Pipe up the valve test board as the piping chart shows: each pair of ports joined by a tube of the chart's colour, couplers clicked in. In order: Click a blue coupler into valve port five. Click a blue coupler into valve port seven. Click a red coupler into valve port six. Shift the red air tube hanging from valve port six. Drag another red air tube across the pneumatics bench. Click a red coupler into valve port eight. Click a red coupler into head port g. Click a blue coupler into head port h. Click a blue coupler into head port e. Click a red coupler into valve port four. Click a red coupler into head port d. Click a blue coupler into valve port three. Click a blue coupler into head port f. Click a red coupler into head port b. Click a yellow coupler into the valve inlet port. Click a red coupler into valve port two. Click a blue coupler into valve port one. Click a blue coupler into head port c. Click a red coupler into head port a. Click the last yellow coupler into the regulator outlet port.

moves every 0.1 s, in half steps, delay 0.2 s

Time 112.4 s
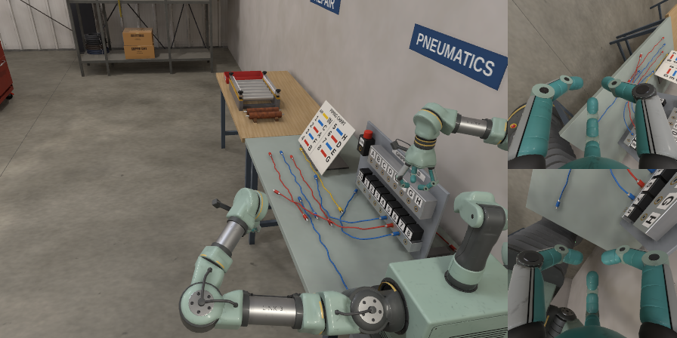C531 R629668510504600501597496523029t500477633i519511632m481511632e691617481 L491695488488579560484438577031t500524647i520488647m480489646e473675392

R525502514
R548502527
R580504547
R605506561
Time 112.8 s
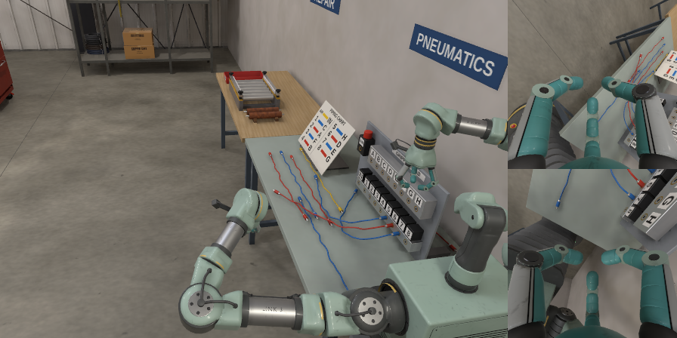C531 R630669511504600501597496523029t500477633i519511632m481511632e693617481 L491696488488579560484439577031t500524647i520488647m480489646e473675392

R620510574
R627512578
R626512580
R626512580
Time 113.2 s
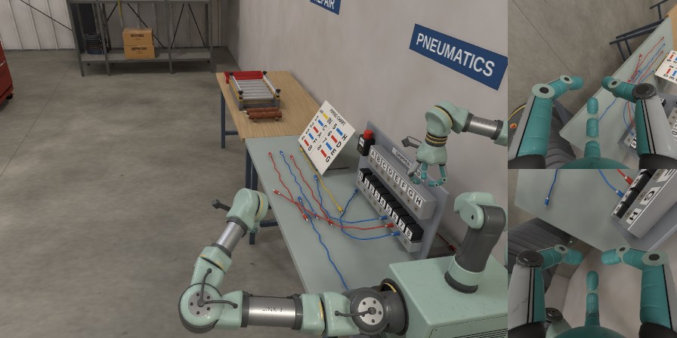C531 R645670520503600501597497523029t500477633i519511632m481511632e702621480 L491695488488579560484438577031t500524647i520488647m480489646e473675392

R627512578
R627512578 L501496496
R627514578e524536516
R627518578e522544525
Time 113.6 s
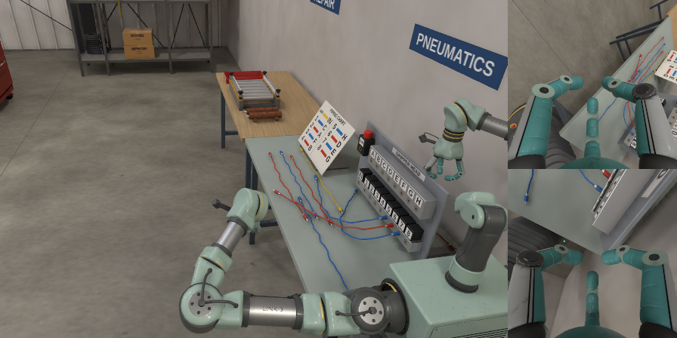C531 R664672533503600501597497523029t500477633i519511632m481511632e709625480 L491696488488579560484438577031t500524647i520488647m480489646e473675392

R623530577e519554533
R620546574
R611566569
R600582564e513570539
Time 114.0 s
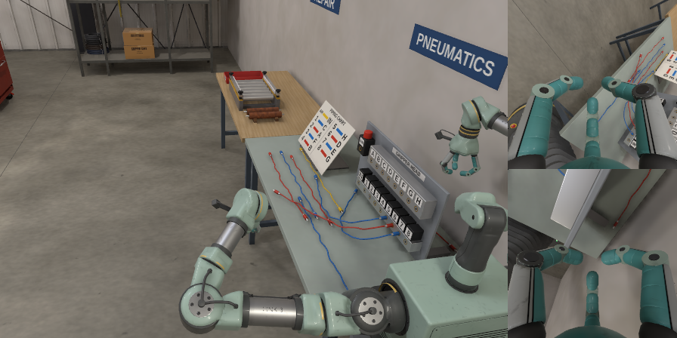C531 R684675546503600501597497523029t500477633i519511632m481511632e713632484 L491695488488579560484438577031t500524647i520488647m480489646e473675392

R584602555e518578539
R568616546500500500500
R552630535
R542636527
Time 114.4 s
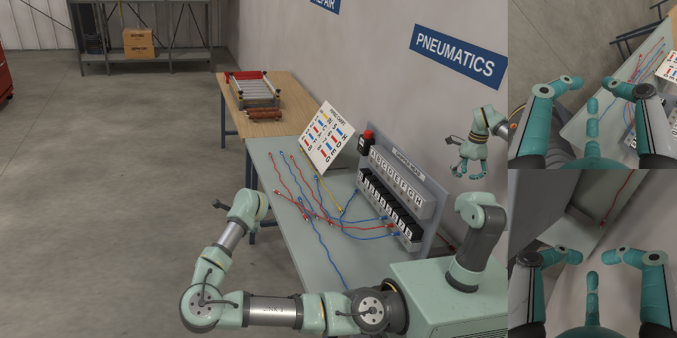C531 R700691557503600500597497523029t500477633i519511632m481511632e716644489 L491695488488579560484438577031t500524647i520488647m480489646e473675391

R533640522
R528642519
R524644516
R523644515
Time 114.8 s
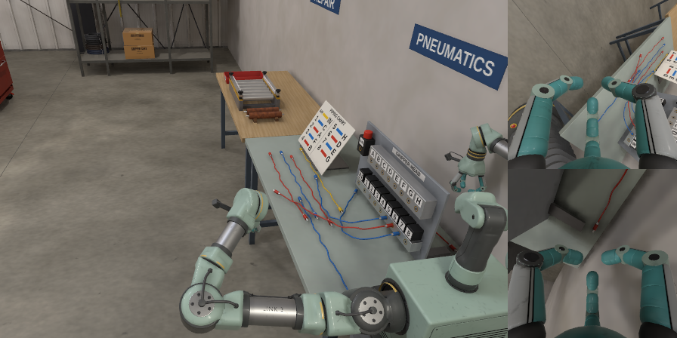C531 R706710561503600500597497523029t500477633i519511632m481511632e720656493 L491695488488579560484438577031t500524647i520488647m480489646e473675391

R523644513
R521644513
R522644511
R519642508
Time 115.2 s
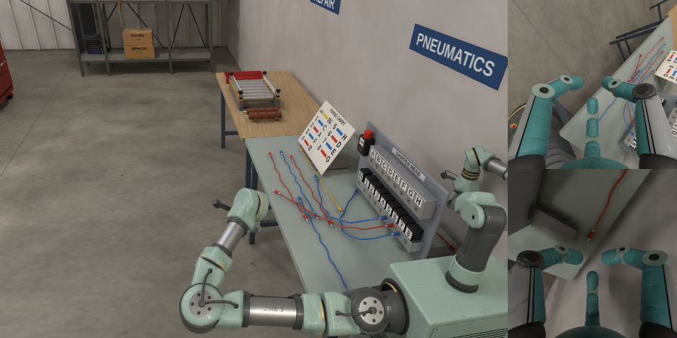C531 R709734564503600500597497523029t500477633i519511632m481511632e721669495 L491695488488579560484438577031t500524647i520488647m480489646e473675391

R517632507
R513618504
R511592503
R510566501
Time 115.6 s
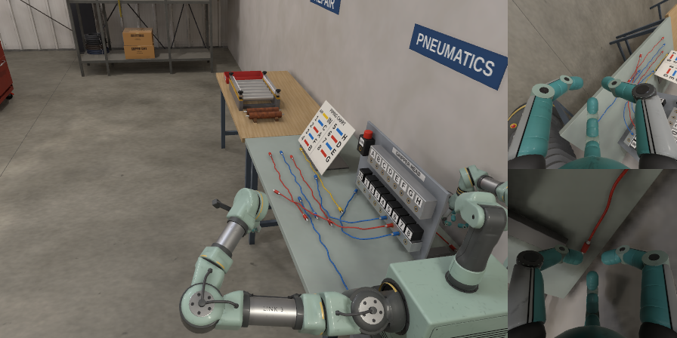C531 R712758566503600500597497523029t500477633i519511632m481511632e719682498 L491695488488579560484438577031t500524647i520488647m480489646e473675391

R504536499
hold
R501504498
hold
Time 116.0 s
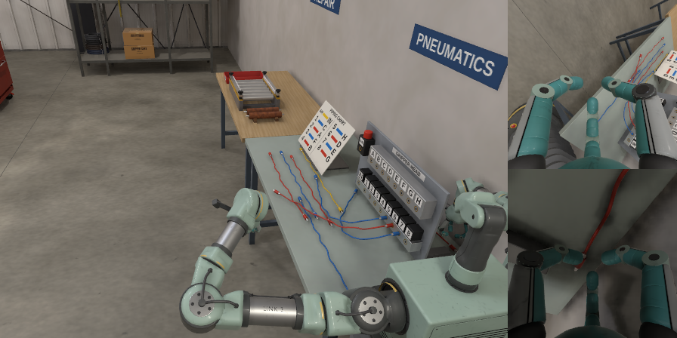C531 R713767567503600500597497523029t500477633i519511632m481511632e717687499 L491695488488579560484438577031t500524647i520488647m480489646e473675391

hold
hold
R499510496
R498526493
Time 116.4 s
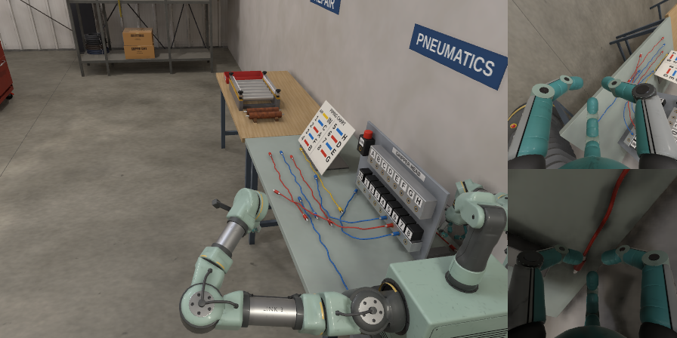C531 R713767567503600501597497523029t500477633i519511632m481511632e717687499 L491695488488579560484438577031t500524647i520488647m480489646e473675391

R498540493
R497546495502502499500
R499544496
R499536496t500501500i499500500m501499500
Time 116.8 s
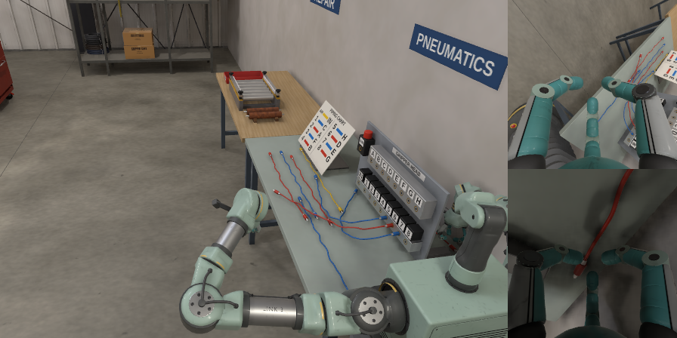C531 R713772566503600501597497523029t500477633i519511632m481511632e716690499 L491695488488579560484438577031t500524647i520488647m480489646e473675391

R501524496500500500500
R501514498
R499508498
hold
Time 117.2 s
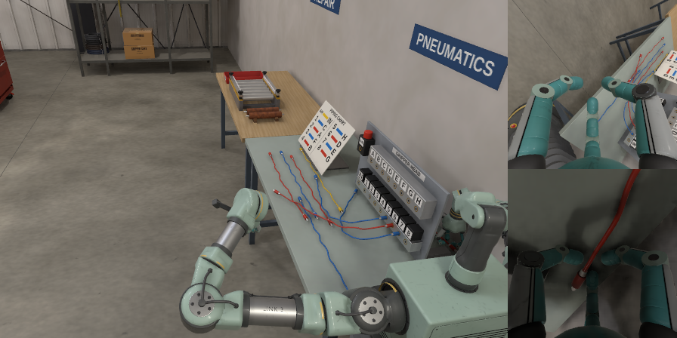C531 R713778566504600501597496523027t500478633i519511632m482511632e715694499 L491695488488579560484438577031t500524647i520488647m480489646e473675391

hold
R501502496
hold
Rm499500500
hold
Rt500498502
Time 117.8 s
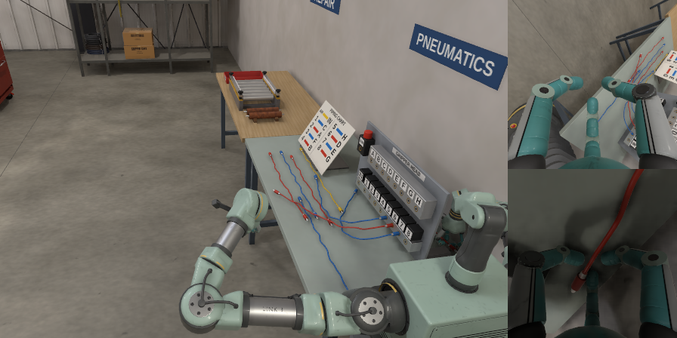C531 R713778566503600501597496523026t500479632i518511632m481511632e714694500 L491695488488579560484438577031t500524647i520488647m480489646e473675392

Rt500503501i496497500m504498500
hold
Rt500504501i496497500
Rt500503501i496498500m504498500
Rt500503501i496498500m504498500
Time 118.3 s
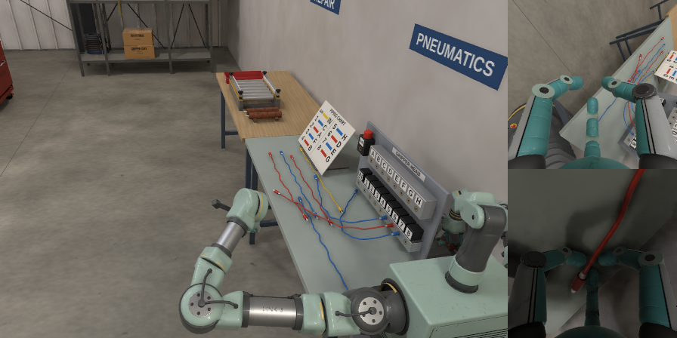C531 R713778566503600501597497523019t500483632i515508632m485509632e714694500 L491695488488579560484438577031t500524647i520488647m480489646e473675392

Rt500503501i496498500m504498500
Rt500503501i496498500m504498500
Rt500503500i496498500m504497500
Rt500504500i496497500m504497500
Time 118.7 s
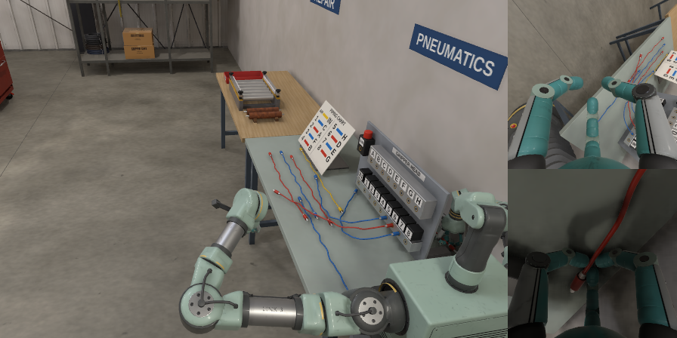C531 R712778566503600501597496523011t500486632i511507633m489507633e714694500 L491695488488579560484438577031t500524647i520488647m480489646e473675392

Rt500504500i495497500m505497500
Rt500499500i499499499m505497499
Rt500504497i493496495m506496495
Rt500509494i488493491m511493491
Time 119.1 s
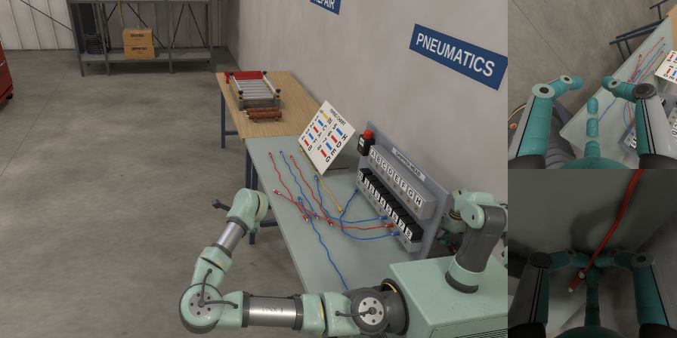C531 R713778566504600501597496523008t500487633i510506634m490506634e714694500 L491695488488579560484438577031t500524647i520488647m480489646e473675392

Rt500513492i484491487m514491487
R503502497
Ri486492489m513492489
Rt500511494
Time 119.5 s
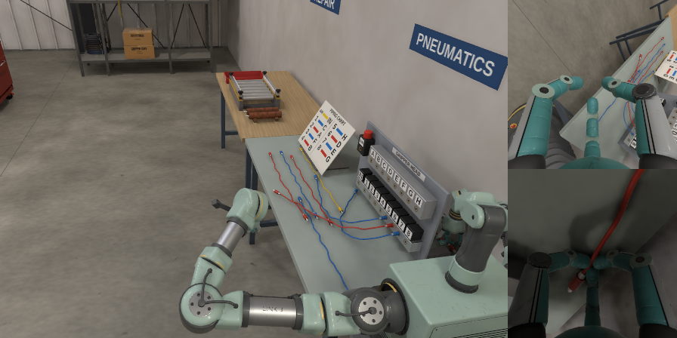C531 R713778566503600501597496523004t500488631i508505632m493505632e714694500 L491695488488579560484438577031t500524647i520488647m480489646e473675392

hold
hold
hold
hold
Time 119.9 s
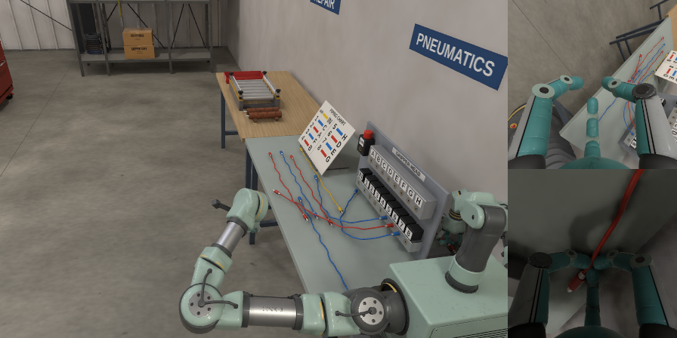C531 R713778566503600501597496523004t500489632i508505632m493505632e714694500 L491695488488579560484438577031t500524647i520488647m480489646e473675392

hold
R503496497
R503488497
R503478497
R499466496
R497452495
R495438494
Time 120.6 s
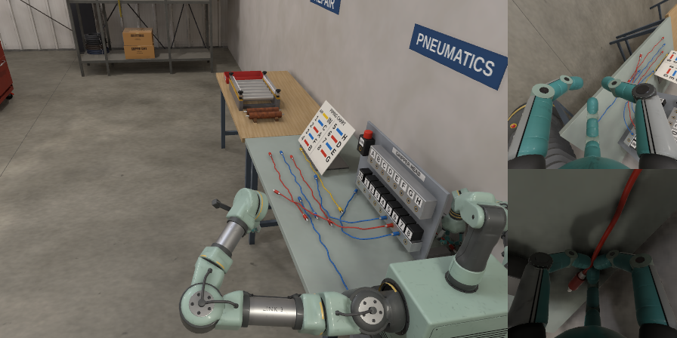C531 R713777567504600501597496523004t500489632i508506632m493505632e715693499 L491695488488579560484439577031t500524647i520488647m480489646e473675392

R496422493
R496416493
R496434493
hold
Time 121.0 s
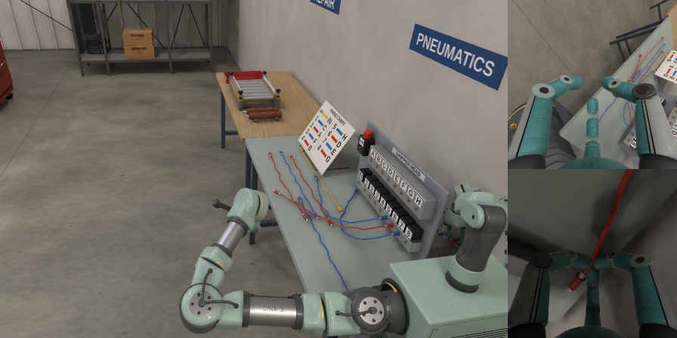C531 R712767566504600501597496523004t500489632i508506632m493505632e719686498 L491695488488579560484438577031t500524647i520488647m480489646e473675391

R499484496
hold
hold
hold
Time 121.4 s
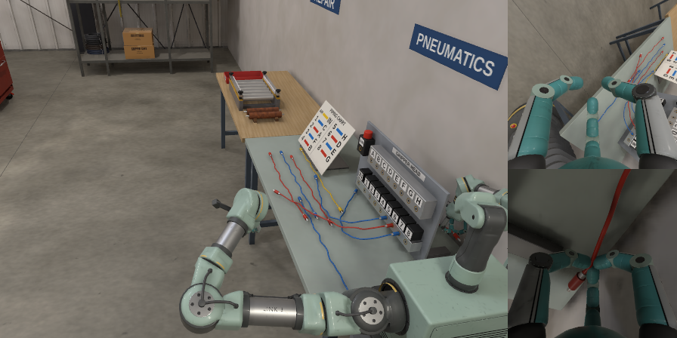C531 R712761566504600501597496523004t500489632i508506632m493505632e720683497 L491695488488579560484438577031t500524647i520488647m480489646e473675391

hold
hold
R499496498
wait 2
R497454495
R494410492
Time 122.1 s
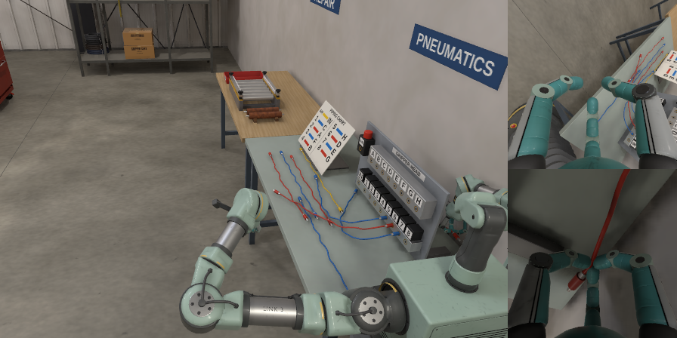C531 R712761566504600501597496523004t500489632i508506632m493505632e719683498 L491695488488579560484438577031t500524647i520488647m480489646e473675391

R495370490
R494356486
R496354484
R497354482498502499500
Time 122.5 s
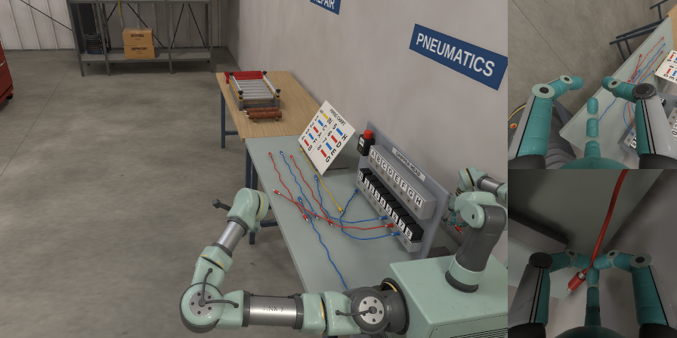C531 R711745565504600501597496523004t500489632i508506632m493505632e722674495 L491695488488579560484438577031t500524647i520488647m480489646e473675391

R500354479
R501356475
R503356468498504499500
R506358460498506499500
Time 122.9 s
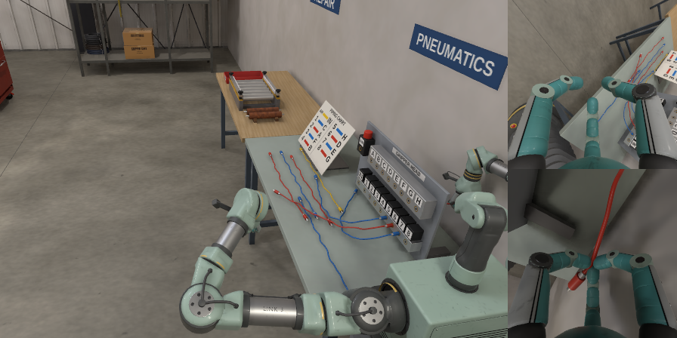C531 R710723562504600501597496522003t500489632i508506632m493505632e723662492 L491695488488579560484438577031t500524647i520488647m480489646e473675391

R509360450496510499500
R510364445496512501500
R512368439496512501500
R513370435496512501500
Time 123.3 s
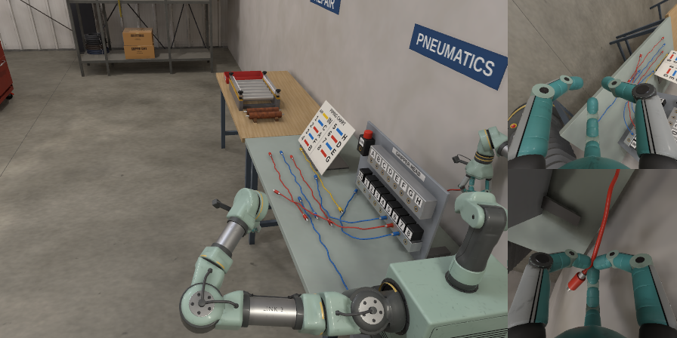C531 R712698555504600499598496517003t500489632i507506632m493505632e724650487 L491695488488579560484438577031t500524647i520488647m480489646e473675391

R514372431496512499500e499436462
R513372429494512498500e493436460
R508374425494514498500
R499378420494514500500
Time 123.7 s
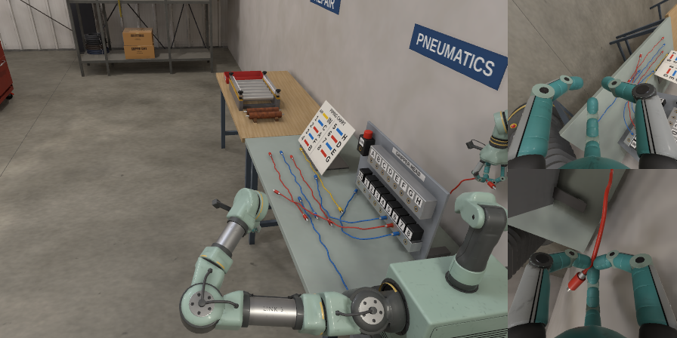C531 R714681546504600497599496512003t500489632i507506632m493505632e725639480 L491695488488579560484438577031t500524647i520488647m480489646e473675392

R482388413492518500500
R462404405487522500500
R438428402484528499500
R419450402479534500500
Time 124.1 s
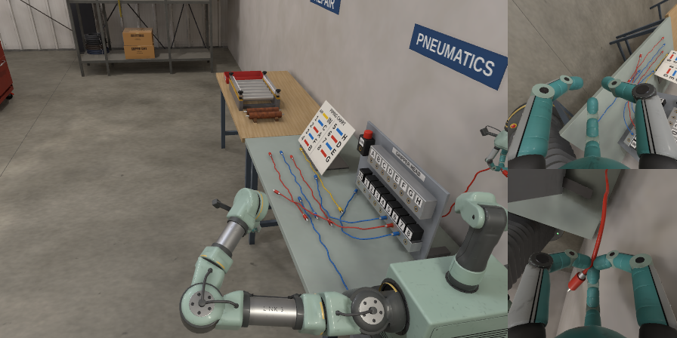C531 R712663533504600493600497503003t500489632i507506632m493505632e723628472 L491695488488579560484438577031t500524647i520488647m480489646e473675392

R404476404477538501500
R396492408474540505500
R391504411473542506500
R391508413472542508500
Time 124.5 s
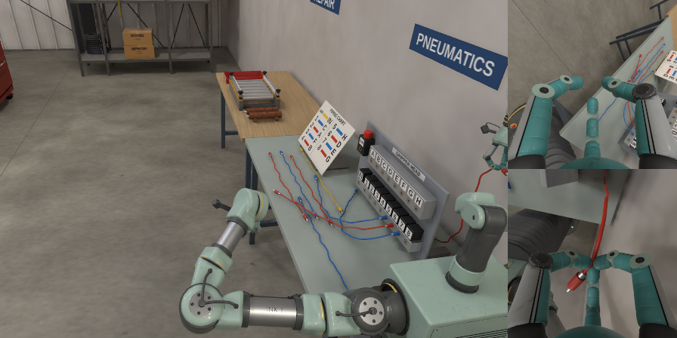C531 R697657518501598482599496484003t500490632i507506632m493505632e722623467 L491695488488579560484438577031t500524647i520488647m480489646e473675392

R391510413474542509500e517540528
R392510413476540510500e517546532
R401508420478536510500e514542529
R411506427483532509500e510538528
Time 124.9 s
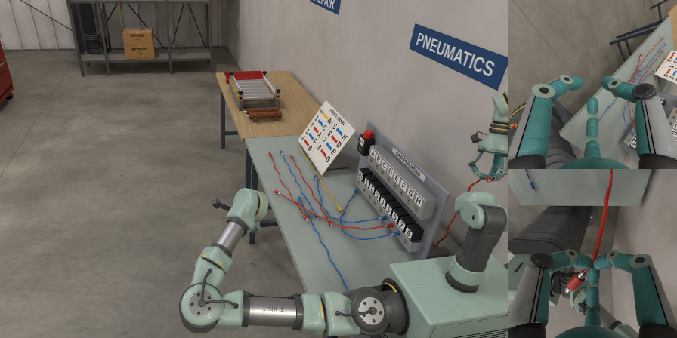C531 R680659504491595469593496463003t500490632i507506632m494505632e725628470 L491695488488579560484439577031t500524647i520488647m480489646e473675392

R431504444487524509500e506530523
R448502457491516508500
R470500474494510505500
hold
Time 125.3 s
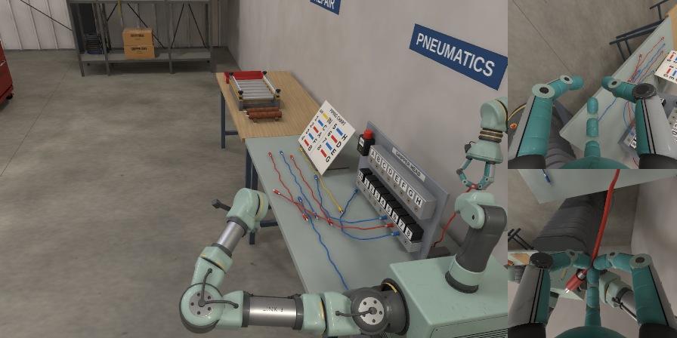C531 R667660494483591463587496450003t500490632i507506632m494505632e726633473 L491695488488579560484438577031t500524647i520488647m480489646e473675392

hold
R501498496499500502500
hold
hold
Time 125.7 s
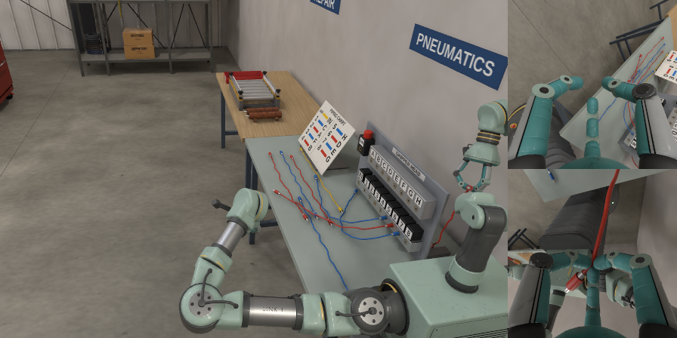C531 R665660493481591462586496448003t500490632i507506632m494505632e726634474 L491695488488579560484438577031t500524647i520488647m480489646e473675392

hold
hold
hold
B500502500
B500503500
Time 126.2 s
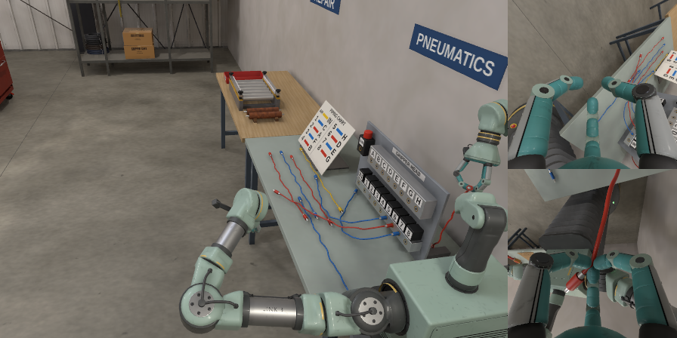C531 R665660493481591462586497449003t500490632i507506632m494505632e726634474 L491695488488579560484438577031t500524647i520488647m480489646e473675392

B500505500
B500507500
B500509500
B499509500
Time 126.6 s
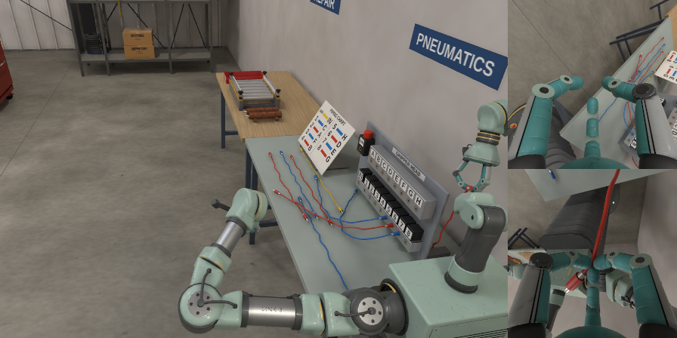C531 R663660493481591462586497449003t500490632i507506632m494505632e725634474 L490695487488579560484438577031t500524647i520488647m480489646e471675391

B499510500
B499510500
B500511500
B500511500
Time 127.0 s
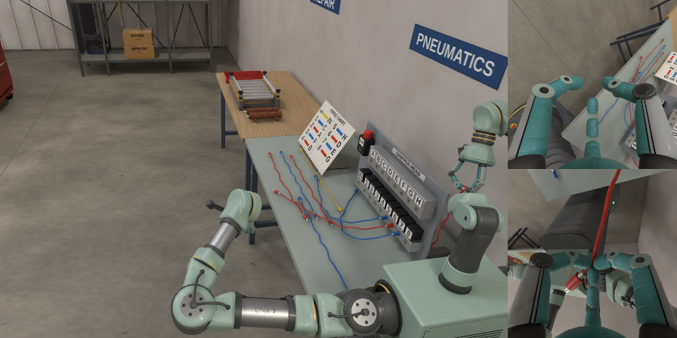C531 R660660492481591462586497449003t500490632i507506632m494505632e721634472 L486695486488579560484438577031t500524647i520488647m480489646e468675390

B500511500
B500510500
B500509500
B499508499
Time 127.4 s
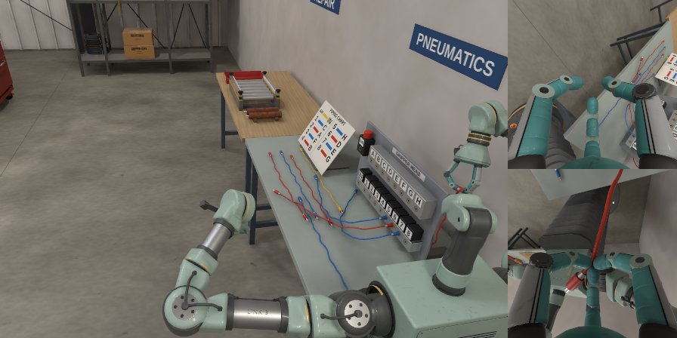C531 R655660491481591462586497449003t500490632i507506632m494505632e716634472 L482695486488579560484438577031t500524647i520488647m480489646e463675389

B499506499
B500505500
B500504501
hold
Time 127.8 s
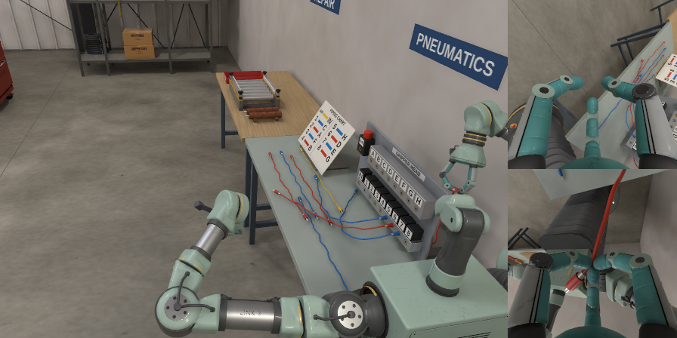C531 R652660490481591462586497449003t500490632i507506632m494505632e714634471 L479695485488579560484438577031t500524647i520488647m480489646e461675389

hold
B500501499
B500503499
B500506500
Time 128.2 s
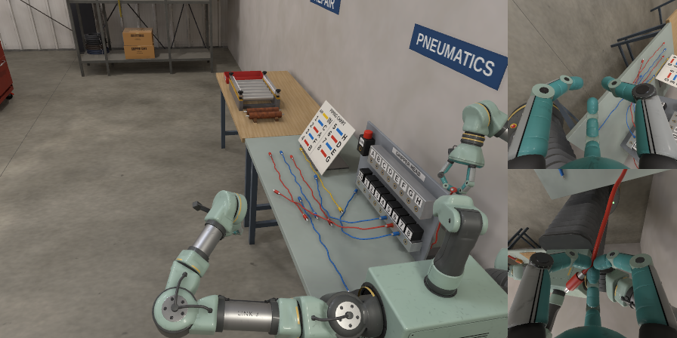C531 R651660490481591462586497449003t500490632i507506632m494505632e713634471 L478696485488579560484438577031t500524647i520488647m480489646e460675389

B500507500
B500508500
B500509500
B499510500
